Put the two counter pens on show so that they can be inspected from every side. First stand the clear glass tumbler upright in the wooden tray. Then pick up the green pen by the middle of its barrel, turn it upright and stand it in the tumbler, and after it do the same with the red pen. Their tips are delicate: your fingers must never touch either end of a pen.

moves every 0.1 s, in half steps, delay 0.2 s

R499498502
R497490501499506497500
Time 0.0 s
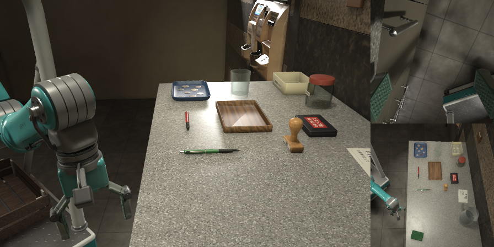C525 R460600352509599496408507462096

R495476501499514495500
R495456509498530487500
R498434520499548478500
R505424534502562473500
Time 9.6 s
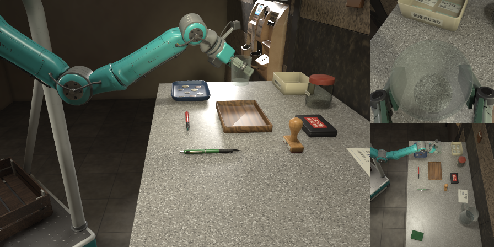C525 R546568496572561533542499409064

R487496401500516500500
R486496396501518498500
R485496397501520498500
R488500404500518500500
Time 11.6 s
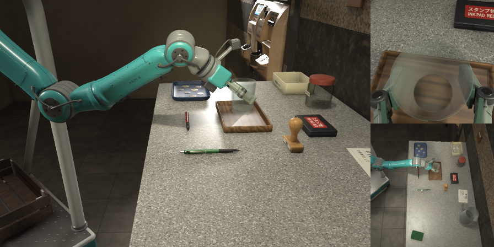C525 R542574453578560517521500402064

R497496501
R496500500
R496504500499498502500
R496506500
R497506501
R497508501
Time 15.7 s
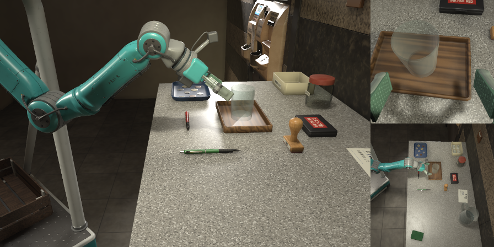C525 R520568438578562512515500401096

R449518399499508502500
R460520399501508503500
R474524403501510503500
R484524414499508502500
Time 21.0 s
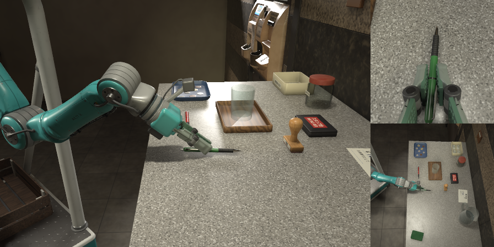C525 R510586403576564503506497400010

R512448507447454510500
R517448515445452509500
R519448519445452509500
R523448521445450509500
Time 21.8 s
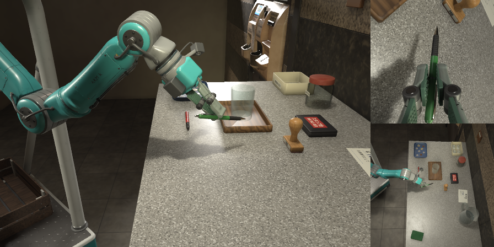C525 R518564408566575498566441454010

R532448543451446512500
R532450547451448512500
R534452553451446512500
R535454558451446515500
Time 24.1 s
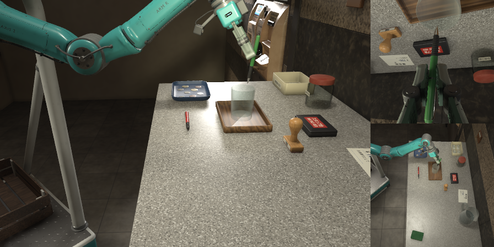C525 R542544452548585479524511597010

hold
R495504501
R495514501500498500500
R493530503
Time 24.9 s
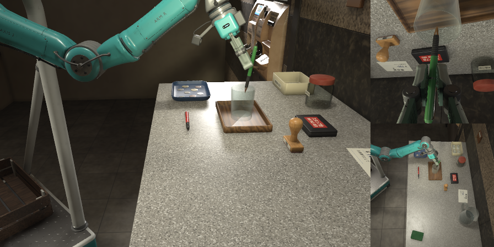C525 R540554452548585479523511597010

R489540503
R492528502
R495516501
R496508500
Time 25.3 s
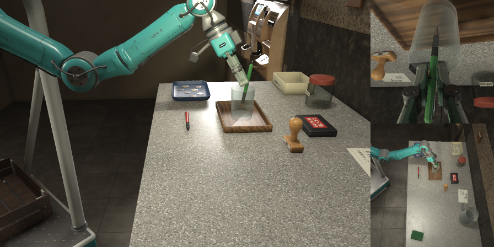C525 R539564453548585479523511597010

R497502501
R497498501
hold
hold
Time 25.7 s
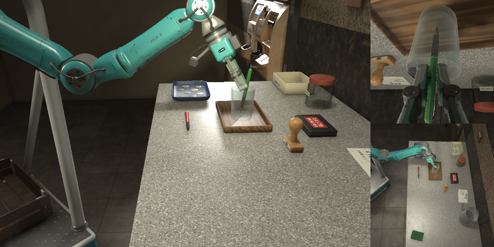C525 R539566453548585479523511597010

hold
hold
R497496501
hold
hold
R497496501500500500510
R497496501500500500506
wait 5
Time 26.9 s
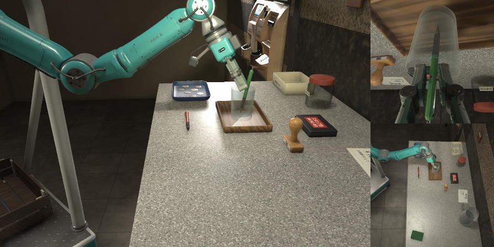C525 R539566453548585479523511597016

hold
R495490501
R492484502498498499500
R485472505491492504500
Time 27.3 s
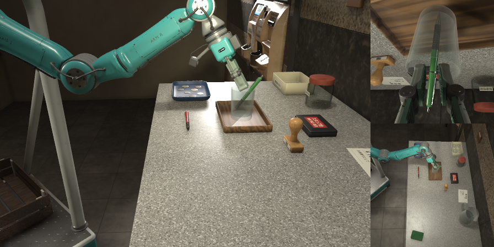C525 R538566453548585479523511597016

R477464507481482512500
R464468506469468521500
R454482503459458529500
R449500500454456533500
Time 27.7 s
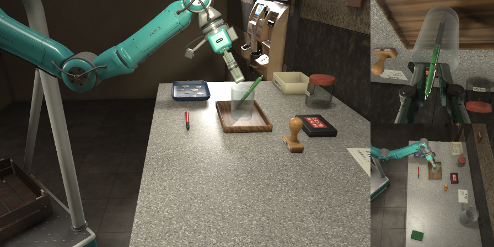C525 R534559455544586474507526596016

R447512496454454538500
R447520496456454541500
R449522495458454542500
R449524495461456545500
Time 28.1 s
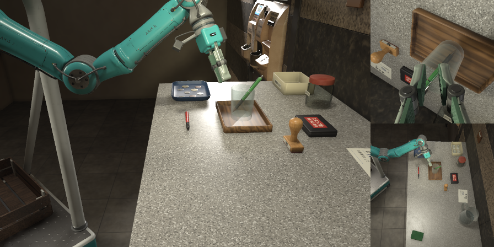C525 R523562454532585458464552578016

R449528495462456547500
R449528495463456550500
R451530496466458552500
R454530495470460554500
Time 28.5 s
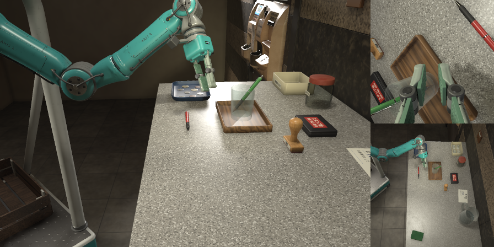C525 R512568453520580443424549542016

R455532494471462555500
R460532497475466553500
R467530497478472548500
R479522497487482534500
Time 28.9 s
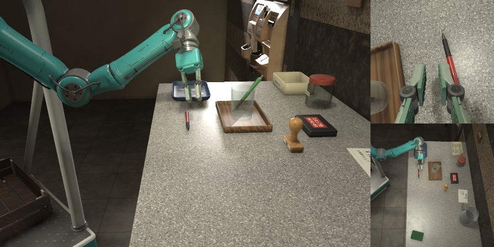C525 R503576452507572431402517508016

R489512498493490519500
hold
R497498501499500502500
R497498501
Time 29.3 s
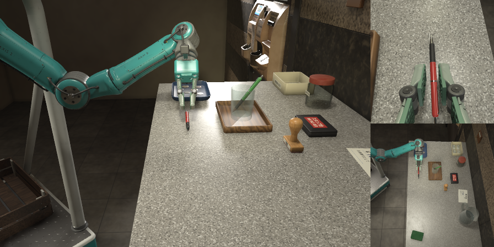C525 R500579452501567426400500498016

hold
hold
hold
R498502499500498500512
R497510498
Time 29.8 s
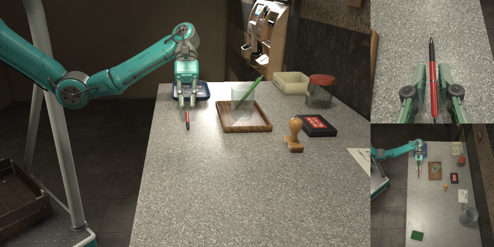C525 R500580452501567426400500498016

R495520497498498499500
R497528498499496497500
R497524501
R497514501
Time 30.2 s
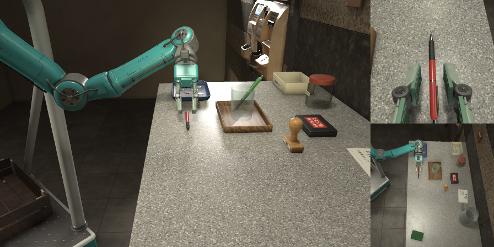C525 R500585451503567426400500496028

R497508501
R497504501
hold
hold
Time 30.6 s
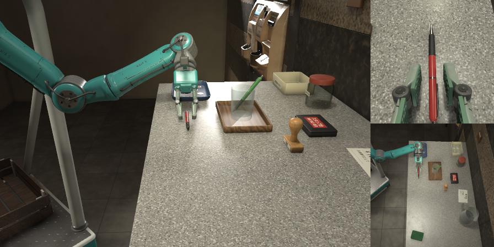C525 R500587452503567426400500496028

hold
R497498498500500500472
hold
hold
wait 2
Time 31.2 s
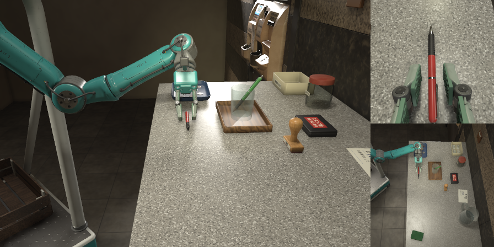C525 R500588451503567426400500496028

hold
hold
hold
hold
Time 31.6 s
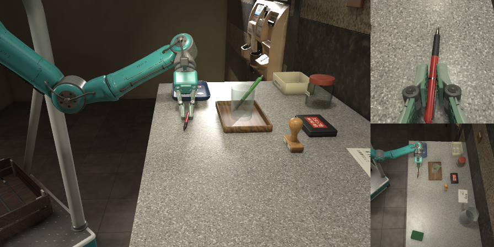C525 R500588451503567426400500496009

hold
R497492501
R499482502501502498500
R504466500509506489500
R510450499516512477500
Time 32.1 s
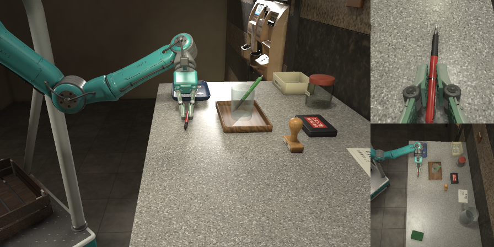C525 R500586452503567426400501496009

R525430501525520466500
R539418505533528457500
R550412507541534452500
R553414504543538451500
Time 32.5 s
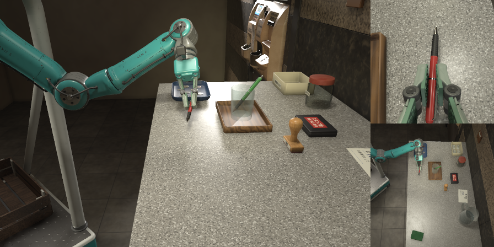C525 R505575452510576436403521510009

R556420501547538453500
R555426498547540456500
R554432495550542460500
R552438494552542461500
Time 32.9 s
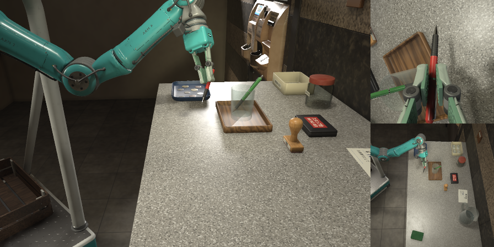C525 R517557453524588459423543547009

R550446490554542465500
R549456488556540469500
R549470488557540471500
R547482488558542474500
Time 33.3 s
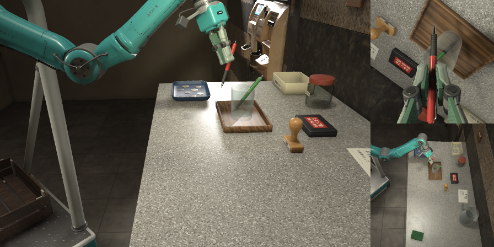C525 R529544451539591484456533584009

R541498490557538479500
R531510491550530483500
R516514493535520488500
R504512498519510492500
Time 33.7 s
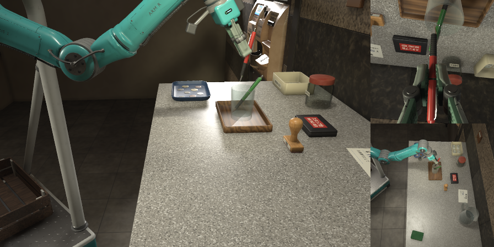C525 R540542449553584508488498599009

R499508497508504498500
hold
R496496500
hold
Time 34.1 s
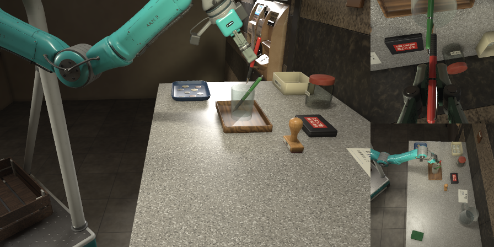C525 R541545448557580515495485599009

R497498501
R495504504
R493512508
R492528509
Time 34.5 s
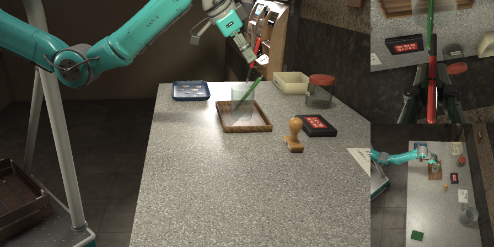C525 R541545448557581515494485599009

R491542511503498499500
R490554513
R489556510503498499500
R491552511
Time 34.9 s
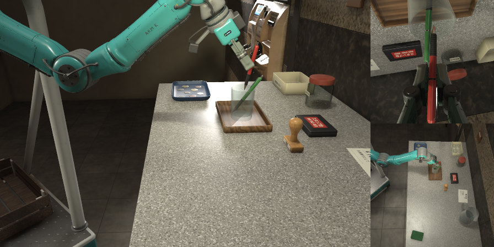C525 R540553450557580516494484599009

R492542509
R493526508
R492516505
R496508502
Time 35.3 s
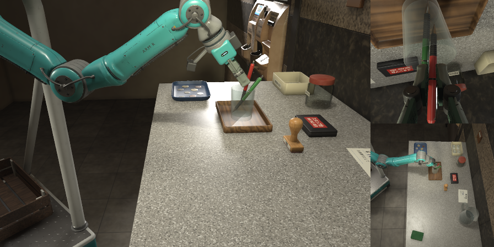C525 R538564453557580518493484598009

R497504501
hold
hold
hold
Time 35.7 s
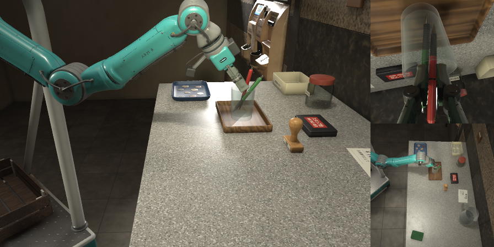C525 R538566453557580518493484598009

R497496501500500500510
R497496501500500500507
hold
hold
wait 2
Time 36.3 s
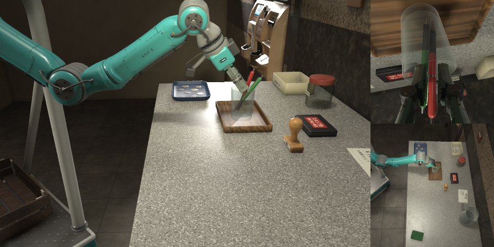C525 R538566453557580518493484598016

hold
hold
R494492499
R489484498
R480470495
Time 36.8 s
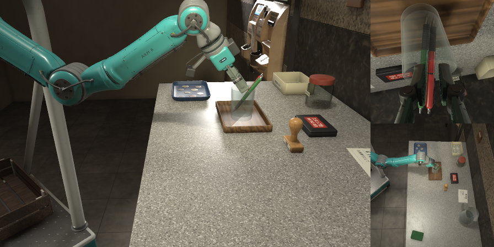C525 R538566453557580518493484598016

R468456490
R451448484500500496500
R432444480500502488500
R418454477501502482500
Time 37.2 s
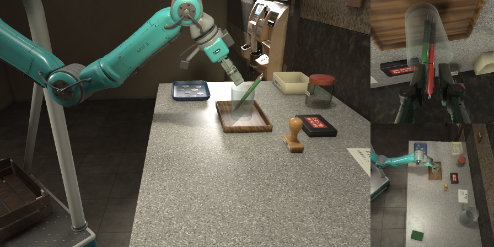C525 R531558451558579517493484598016

R413470473502502478500
R415480474502504480500
R423484477502502485500
R442488484501500491500
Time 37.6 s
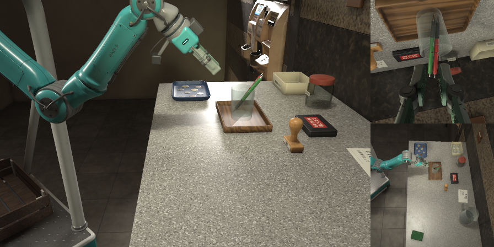C525 R511550445571568516493484598016

R464492490
R483496497
hold
hold
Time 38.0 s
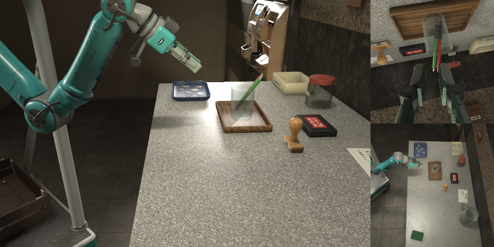C525 R504549443573567516493484598016

hold
R497496501
R497496501501500498540
R498496499501500498540
R498498499500500500540
R497498501500500500540
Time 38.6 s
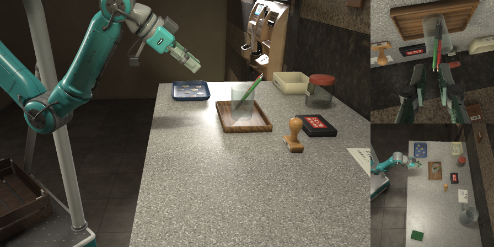C525 R504549443573566517492483598016

R497498501500500500540
R497496501500500500540
R497496501500500500540
hold
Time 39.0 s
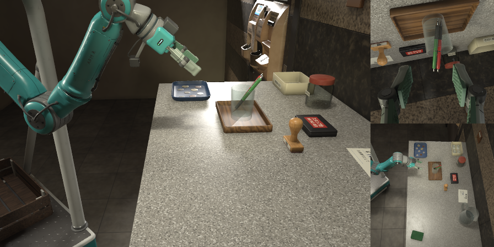C525 R504549442573566517492483598056

hold
hold
hold
hold
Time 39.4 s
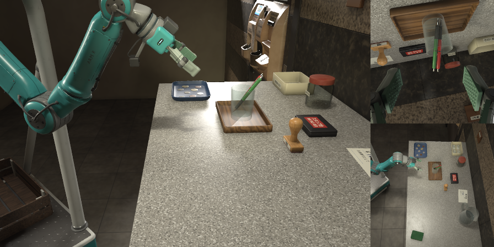C525 R504549443573566517492483598093

hold
hold
hold
hold
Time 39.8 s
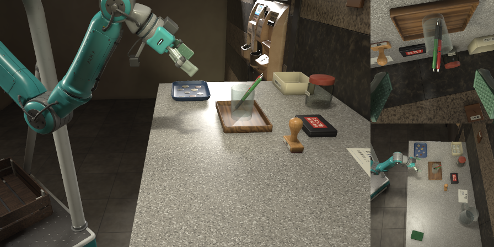C525 R504549442573566517492483598096

hold
hold
hold
hold
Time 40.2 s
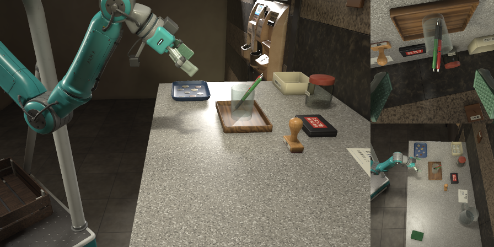C525 R504549442573566517492483598096

done
